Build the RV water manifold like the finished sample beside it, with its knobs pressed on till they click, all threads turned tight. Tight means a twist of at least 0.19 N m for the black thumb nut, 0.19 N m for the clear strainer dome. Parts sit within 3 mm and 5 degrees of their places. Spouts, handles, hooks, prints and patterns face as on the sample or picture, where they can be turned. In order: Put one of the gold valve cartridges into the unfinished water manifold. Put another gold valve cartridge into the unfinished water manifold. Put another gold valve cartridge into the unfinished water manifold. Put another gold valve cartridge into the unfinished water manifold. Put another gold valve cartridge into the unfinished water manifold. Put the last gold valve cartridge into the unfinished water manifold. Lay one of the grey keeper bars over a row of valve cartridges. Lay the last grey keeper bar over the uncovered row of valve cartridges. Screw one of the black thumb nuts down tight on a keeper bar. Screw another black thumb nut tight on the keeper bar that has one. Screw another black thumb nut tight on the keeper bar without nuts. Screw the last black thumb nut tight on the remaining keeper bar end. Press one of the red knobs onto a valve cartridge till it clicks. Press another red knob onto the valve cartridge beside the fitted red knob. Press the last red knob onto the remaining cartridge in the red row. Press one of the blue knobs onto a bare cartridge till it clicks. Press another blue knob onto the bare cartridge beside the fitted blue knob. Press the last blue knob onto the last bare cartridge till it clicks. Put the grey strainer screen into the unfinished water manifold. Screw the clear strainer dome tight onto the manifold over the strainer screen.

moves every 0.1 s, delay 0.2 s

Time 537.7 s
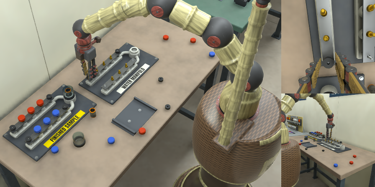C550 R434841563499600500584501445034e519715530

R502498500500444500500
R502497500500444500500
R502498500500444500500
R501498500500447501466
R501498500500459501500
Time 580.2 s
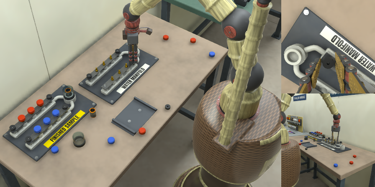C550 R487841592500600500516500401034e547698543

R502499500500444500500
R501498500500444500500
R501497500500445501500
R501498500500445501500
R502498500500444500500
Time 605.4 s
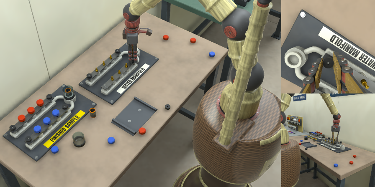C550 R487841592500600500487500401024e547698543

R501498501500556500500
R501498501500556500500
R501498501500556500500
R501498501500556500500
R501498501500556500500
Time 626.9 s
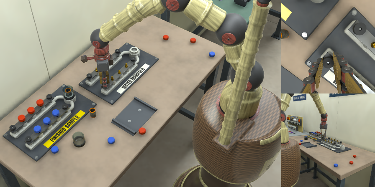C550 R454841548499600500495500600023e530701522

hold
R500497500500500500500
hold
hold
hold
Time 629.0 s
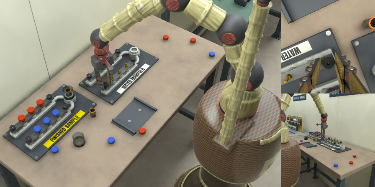C550 R454841548500600500422500438033e530702522

R502498500500445500500
R502498500500445500500
R502498500500444500500
R501498500500444500500
R501498500500444500500
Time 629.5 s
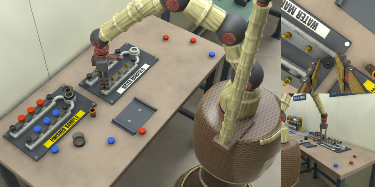C550 R454841548500600500511500401033e530702522

R501498500500444500500
R502498500500444500500
R502498500499444500500
R502498500499444500500
R501498500500445501500
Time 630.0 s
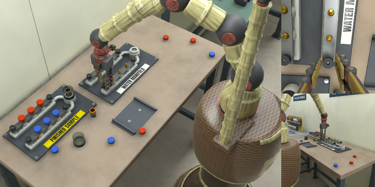C550 R454841548500600500591500458033e530702522

R501498500500445501500
R502498500500444500500
R501498500500446500467
R501498500500459500500
R501498500500474500500
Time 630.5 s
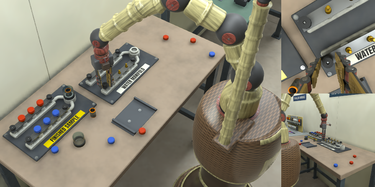C550 R454841548500600500583500555033e530702522

R502498500500488501500
R502498500500496501500
hold
hold
hold
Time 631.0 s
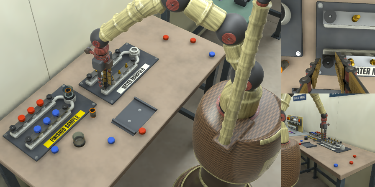C550 R454841548500600500552500585033e531701522

hold
R501498500500523500500
R501498500500545500500
R502499501500555500500
R502499501500556500500
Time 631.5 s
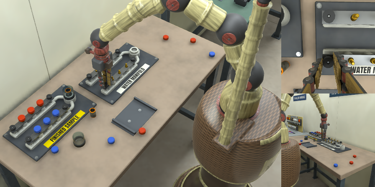C550 R454841547500600500562500579024e530702522

R502499501500556500500
R502499501500556500500
R502499501500556500500
R502499501500556500500
R502499501500556500500
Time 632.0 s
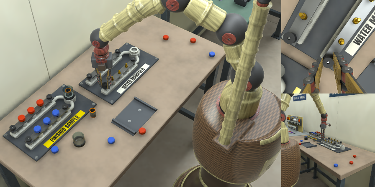C550 R454841547500600500599500489024e530702522

R503499500500556500500
R503499500500556500500
R503499500500555500500
R503499500500555500500
R503499500500556500500
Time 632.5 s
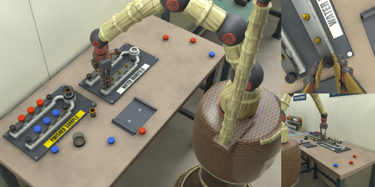C550 R454841548500600500543500410024e530702522

R503499500500556500500
R503499500500556500500
R503499500500556500500
R503499500500556500500
R502499499500556500500
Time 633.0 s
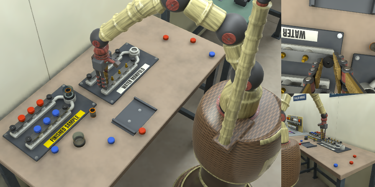C550 R454841548499600500446500416024e530702522

R502499499500556500500
R502499499500556500500
R502499499500556500500
R502499499500556500500
R502499499500556500500
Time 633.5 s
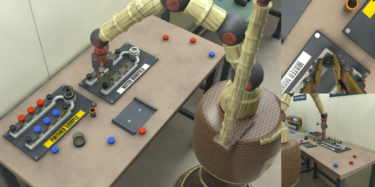C550 R454841548500600500400500502024e530702522

R502499500500556500500
R502499500500556500500
R501499500500556500500
R501499500500553500510
R501499500500541500500
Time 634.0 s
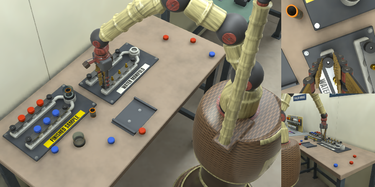C550 R454841548500600500450499587024e530702522

R501499500500526500500
R501499500499512500500
R501499500499504500500
hold
hold
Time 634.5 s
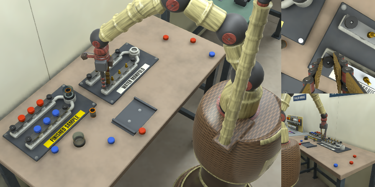C550 R454841547500600500511500599027e530702522

R502497500
hold
hold
hold
R501498500500477500500
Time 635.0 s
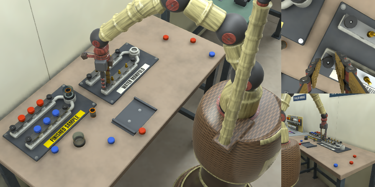C550 R454841548500600500511500599034e530702522

R502498500500455500500
R502498500500445501500
R502498500500444501500
R501498500500444500500
R501498500500445500500
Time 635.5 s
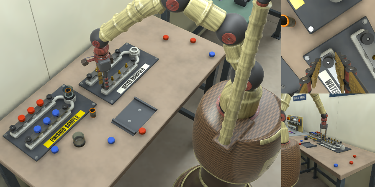C550 R454841548500600500451500587034e530702522

R501498500500445500500
R502498500500444500500
R502498500500444500500
R502498500500444500500
R502498500500444500500
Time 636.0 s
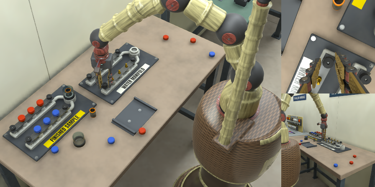C550 R454841548500600500400500504034e530702522

R502498500499444500500
R501498500499445500500
R501498500500445500500
R501498500500444501500
R502498500500444501500
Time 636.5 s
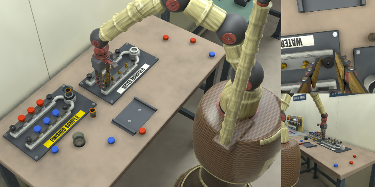C550 R454841548500600500443500418034e530702522

R502498500500444500500
R502499500500444500500
R501499500500444500500
R501498500500445500500
R501497500500445500500
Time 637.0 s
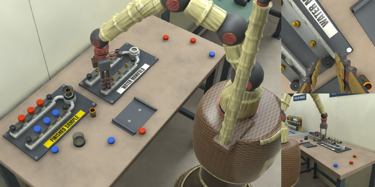C550 R454841548500600500541500409034e530702522

R502498500500444501500
R502498500500444501500
R502498500500444500500
R501498500500444500500
R501499500500444500500
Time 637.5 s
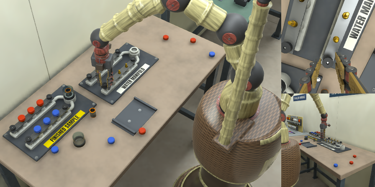C550 R454841548500600500599500487034e531702522

R501498500500445500500
R502498500500447500466
R502498500500459501500
R502498500500474501500
R502498500500487500500
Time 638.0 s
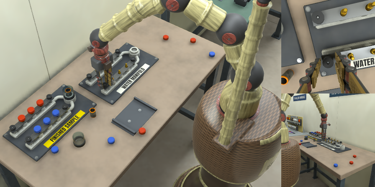C550 R454841548500600500566500575034e530702522

hold
hold
hold
hold
hold
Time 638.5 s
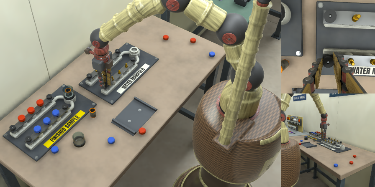C550 R454841547500600500552500585024e530702522

R501498501500523500500
R501498501500545500500
R501498501500555500500
R502498501500556500500
R502498501500557500500
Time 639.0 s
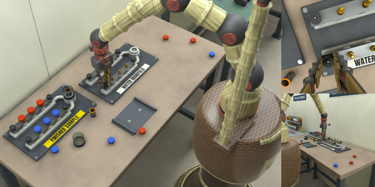C550 R454841547500600500582500557024e530702522

R502498501500557500500
R502498501500556500500
R502498501500556500500
R503498501500557500500
R503498501500557500500
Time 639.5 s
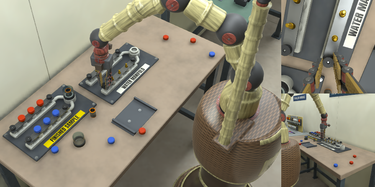C550 R454841547500600500592500460024e530702522

R503498501500556500500
R503498500500556499500
R503498500500557499500
R503498500500557499500
R503499500500556500500
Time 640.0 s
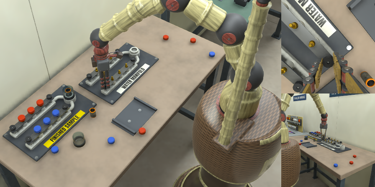C550 R453841548499600500514500401024e531702522

R503499500500556500500
R503499500500556499500
R503499499500557499500
R503499499500557500500
R502499499500556500500
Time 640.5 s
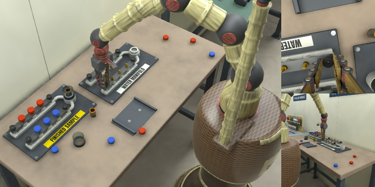C550 R454841548500600500423500436024e531702522

R502499499500556500500
R502499499500556500500
R502499499500556500500
R502499499500556500500
R501499499500556500500
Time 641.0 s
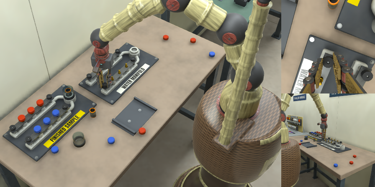C550 R454841548499600500405499533024e531702522

R501499499499556500500
R501499500500556500500
R501499500500553500510
R501499500500541500500
R501499500500526500500
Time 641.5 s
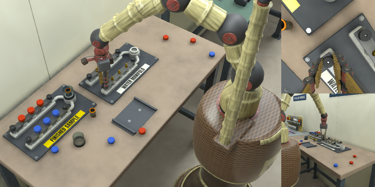C550 R454841548500600500478500598024e530702522

R501499500500513500500
hold
hold
hold
hold
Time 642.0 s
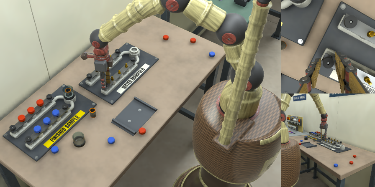C550 R454841548500600500512500599034e530702522

hold
R502498500500477500500
R501498500500455500500
R501498500499445500500
R502498500499444500500
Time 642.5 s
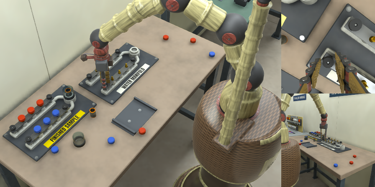C550 R454841548500600500490500599034e530702522

R502498501500444501500
R501497500500444501500
R502498500500444500500
R502498500500444500500
R502499500500444500500
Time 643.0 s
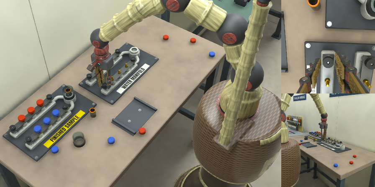C550 R454841548500600500410500544034e531702522

R501498500500444500500
R502498500500444500500
R501498500500444500500
R502498500500444500500
R502498500500444500500
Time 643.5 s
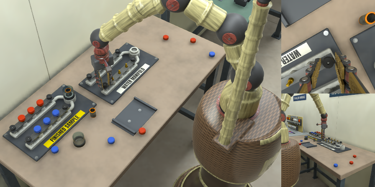C550 R454841548500600500416500446034e531702522

R502498500500444500500
R501498500500445500500
R501498500500445500500
R501498500500444500500
R502498500500444500500
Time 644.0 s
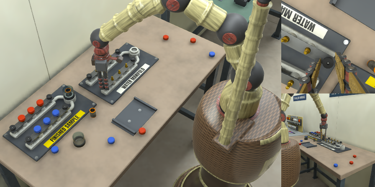C550 R454841548500600500502500400034e531702522

R502498500500444500500
R501498500500444500500
R501498500500444500500
R501498500500444500500
R502498500500444500500
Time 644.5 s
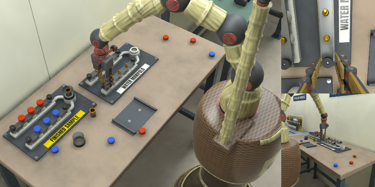C550 R454841548500600500586500449034e530702522

R502498500499444500500
R501498500499444501500
R501498500500444501500
R502498500500447501466
R502498500500459500500
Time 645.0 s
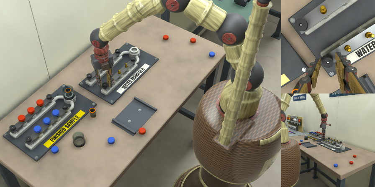C550 R454841548500600500588500547034e530702522

R502498500500474500500
R501498500500487500500
hold
hold
hold
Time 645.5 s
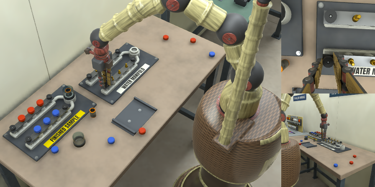C550 R454841547500600500551500586025e531702522

hold
R502498501500523500500
R502498501500546500500
R502498501500556500500
R502498501500556500500
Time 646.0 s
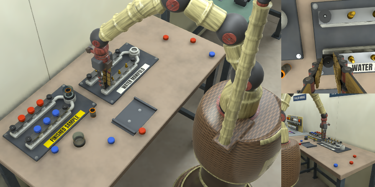C550 R454841547500600500569500573024e531702522

R502498501500556500500
R502498501500557500500
R502498501500557499500
R502498501500557499500
R503498501500557499500
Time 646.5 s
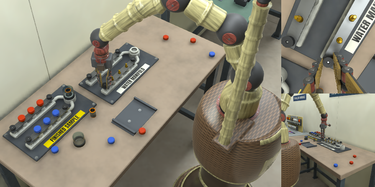C550 R454841547499600500598501480024e531702522

R503498500500556499500
R503499500500556499500
R503499500500557499500
R503499500500557499500
R503499500500557499500
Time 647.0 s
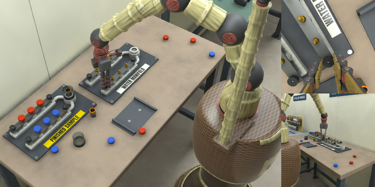C550 R454841548499600500534500406024e531702522

R503499500500557499500
R503499500500556500500
R503499500500556500500
R503499499500556500500
R502499499500556500500
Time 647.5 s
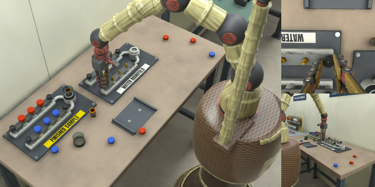C550 R454841548499600500437500423024e531702522

R502499499499556500500
R502499499499556500500
R502499499500556500500
R502499499500556500500
R502499499500556500500
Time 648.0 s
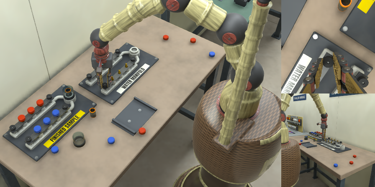C550 R454841548500600500401500514024e530702522

R502499500500552500500
R502499500500547500500
R502499500500541500500
R502499501500537500500
R503499501500532500500
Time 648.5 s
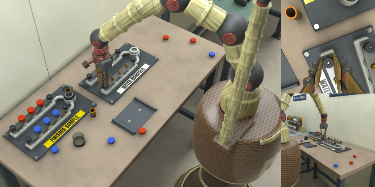C550 R454841547500600500449500586024e530702522

R502499500500526500500
R502499500500516500500
hold
hold
R502499500500501500513
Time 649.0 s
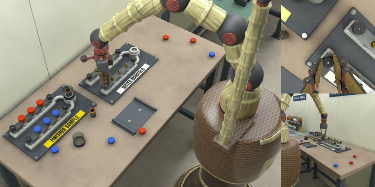C550 R454841548500600500489500599024e530702522

hold
hold
hold
R502499500
hold
hold
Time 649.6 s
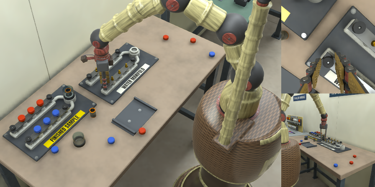C550 R454841548500600500490500600036e530702522

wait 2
R501491500
R502483501
R504478502
R508480505500500500508
R517483513500498500500
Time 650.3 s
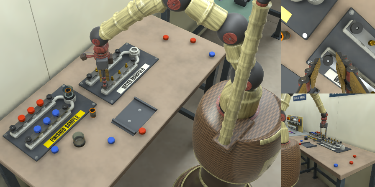C550 R454837548500600500490500600037e532701522

R526487522500497500500
R535491529500496500500
R541494533500495500500
R544496534500495500500
R543497535500495499500
